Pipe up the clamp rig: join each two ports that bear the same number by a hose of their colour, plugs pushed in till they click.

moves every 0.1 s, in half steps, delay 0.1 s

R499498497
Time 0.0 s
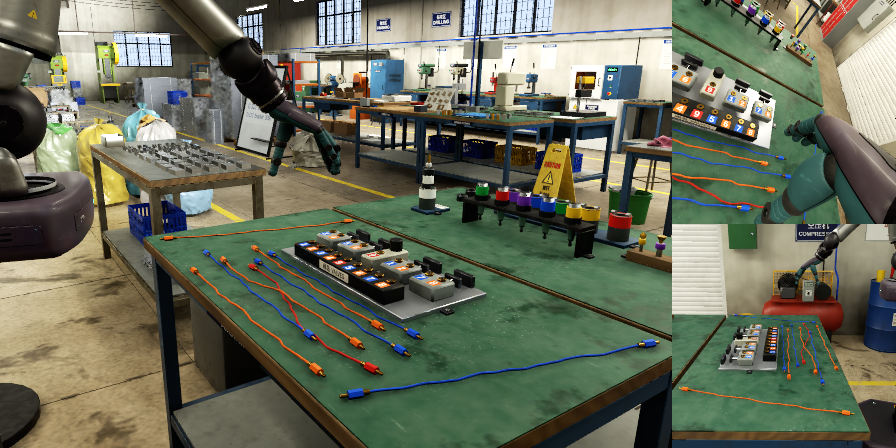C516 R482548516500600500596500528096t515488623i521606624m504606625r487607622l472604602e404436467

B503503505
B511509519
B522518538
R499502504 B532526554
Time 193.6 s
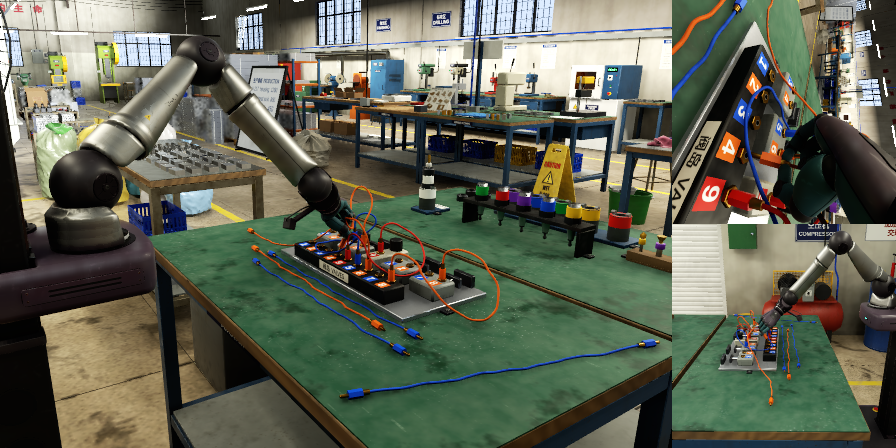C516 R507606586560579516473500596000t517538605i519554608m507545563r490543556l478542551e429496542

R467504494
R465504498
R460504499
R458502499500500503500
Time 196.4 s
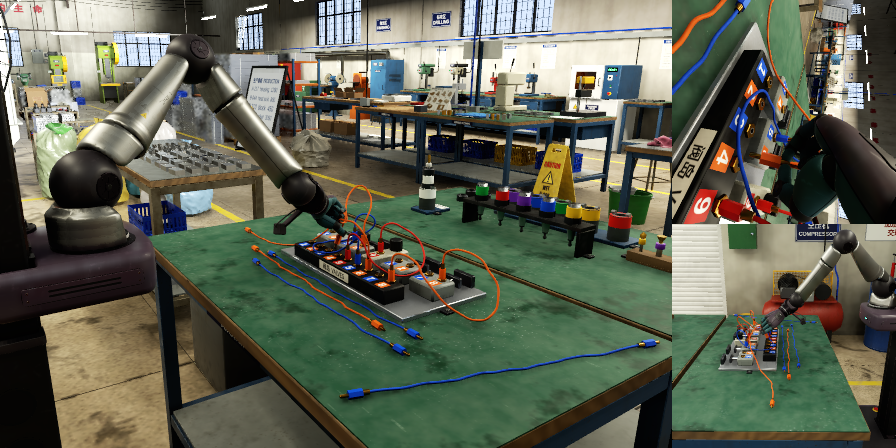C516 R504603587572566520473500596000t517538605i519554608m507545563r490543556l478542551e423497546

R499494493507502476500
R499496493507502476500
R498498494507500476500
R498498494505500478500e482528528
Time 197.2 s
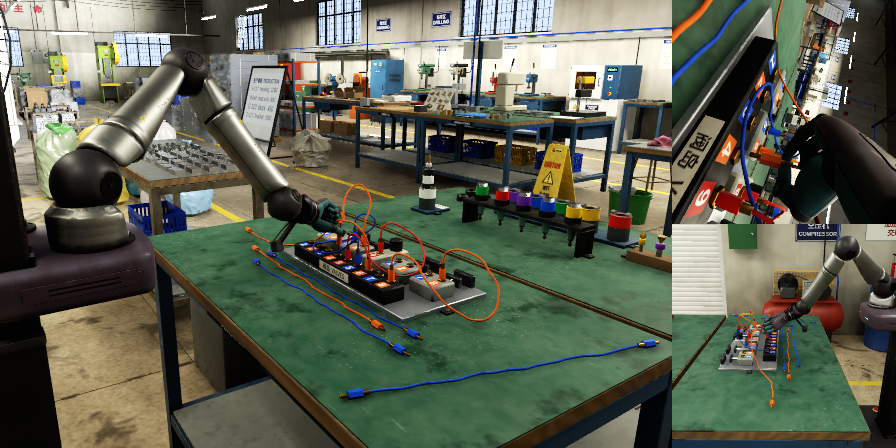C516 R504602586585547523473500596000t517538605i519554608m507545563r490543556l478542551e418503553

R495498494504500486500
R496498495504500486500
R495500494504500486500
R496500495504500486500
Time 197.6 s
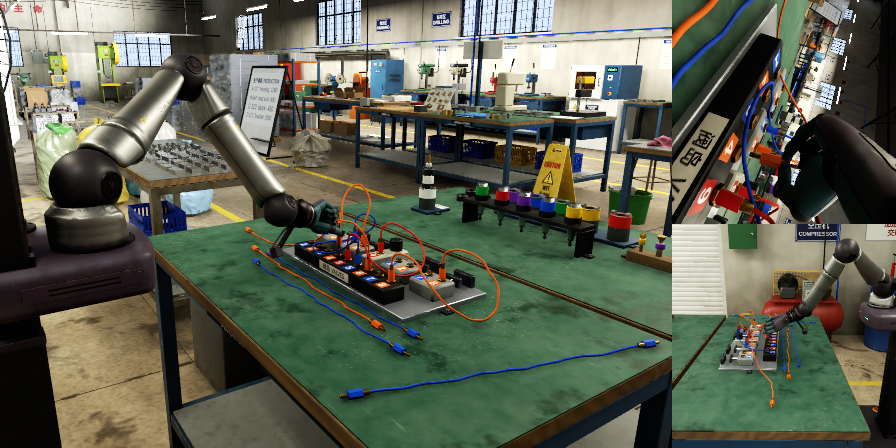C516 R504602586588541524473500596000t517538605i519554608m507545563r490543556l478542551e417506555

R495500494504500486500
R495500494504500486500
R495500494504500486500
hold
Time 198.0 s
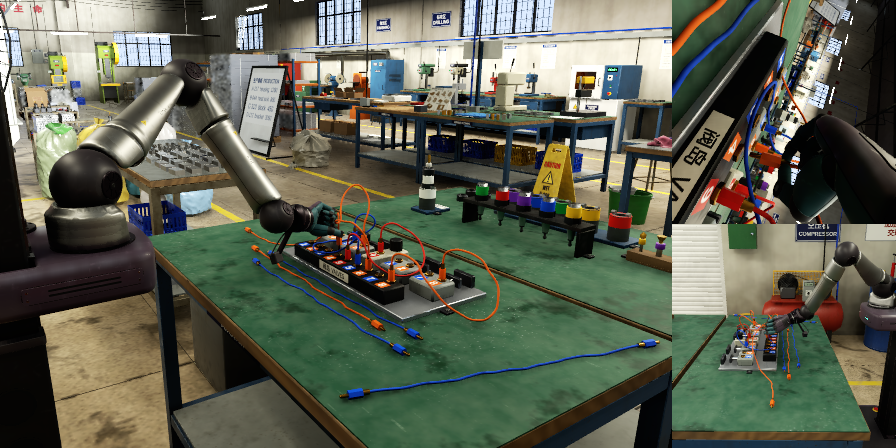C516 R503602585591534525473500596000t517538605i519554608m507545563r490543556l478542551e416509557

R497498497502500493500
hold
hold
hold
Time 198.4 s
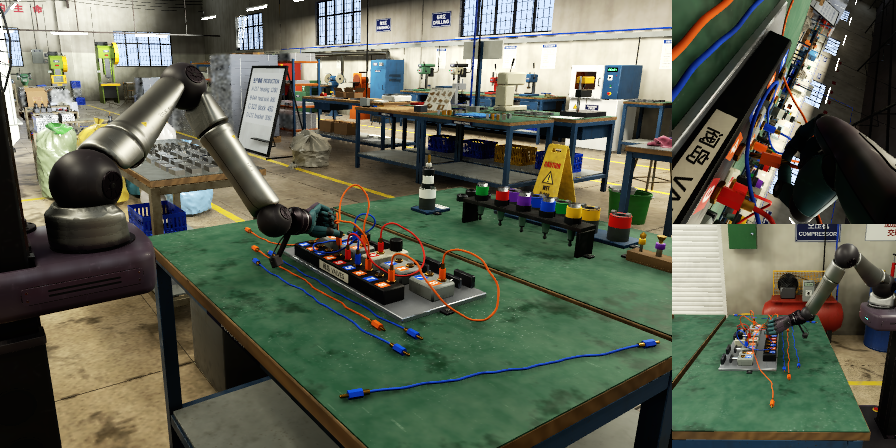C516 R503601585592531525473500596000t517538605i519554608m507545563r490543556l478542551e416510557

R500500497500504500500
R500500497500508500500
R500500497500510503500
R497498497500510503500
R497498497500510503500
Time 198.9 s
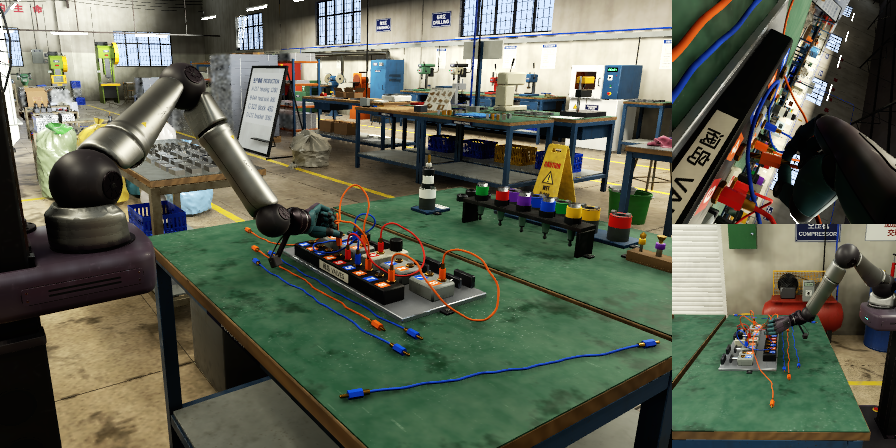C516 R503602585592531522477500597000t517538605i519554608m507545563r490543556l478542551e414509557

R497498497500512500500
R499500496500512500500
R499500496500512500500
R499500496501512502500
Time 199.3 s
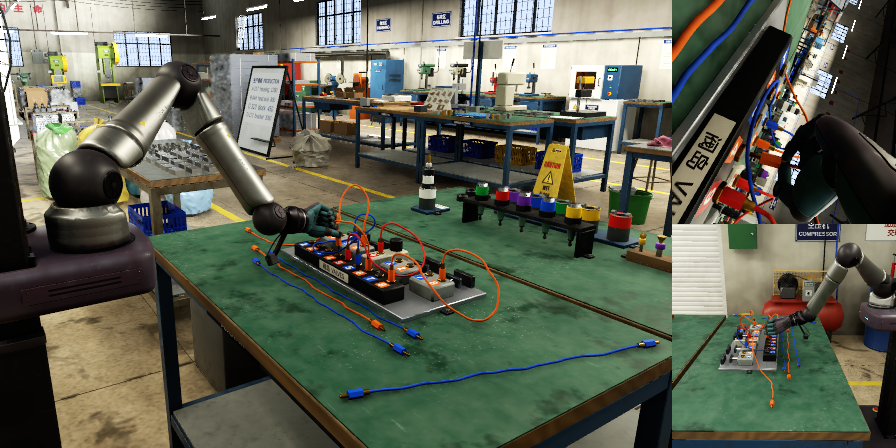C516 R503602585593532516483500598000t517538605i519554608m507545563r490543556l478542551e412509558

R499498496501512502500
R500498497501512502500
R499498496498510501500
hold
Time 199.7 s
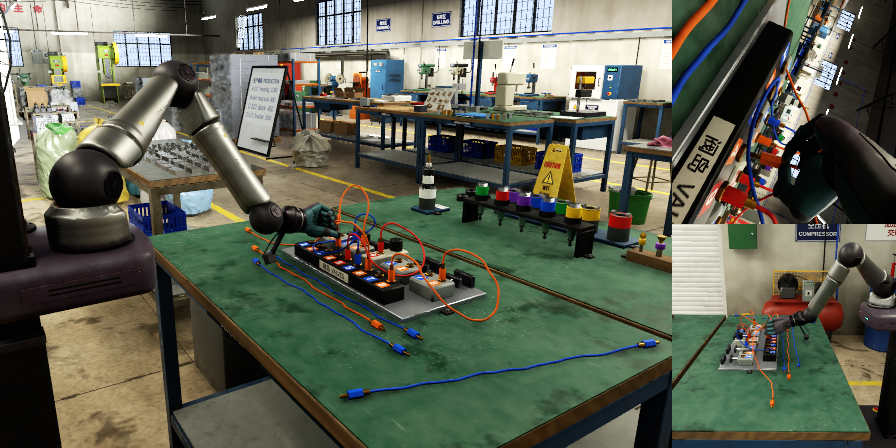C516 R503602584594533510489500599000t517538605i519554608m507545563r490543556l478542551e410508558

R499498498500504500500
R499498498
hold
hold
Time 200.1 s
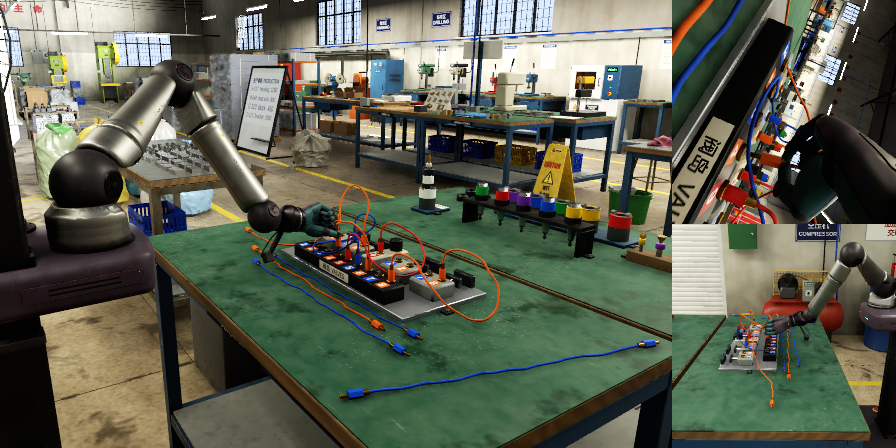C516 R503602584594533508491500600000t517538605i519554608m507545563r490543556l478542551e410508558

hold
R498500494
R498500491
R498504491
R499508493
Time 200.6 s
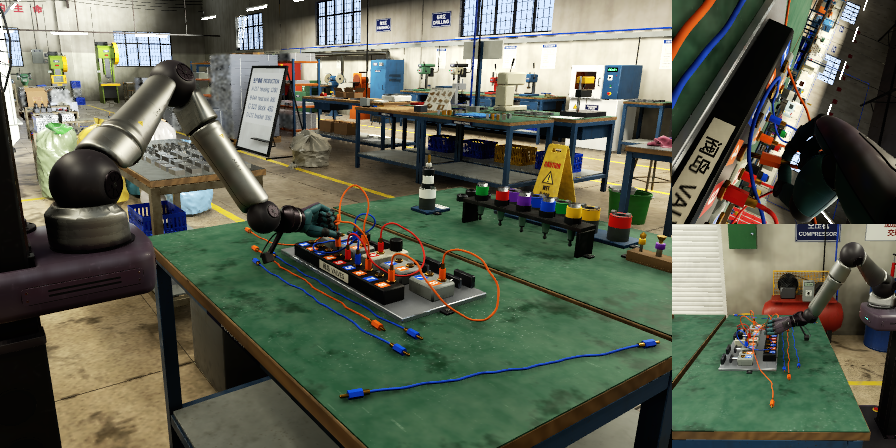C516 R503602584594533508491500600000t517538605i519554608m507545563r490543556l478542551e410508558

R499512496
R499512496
R501510494
R501506492
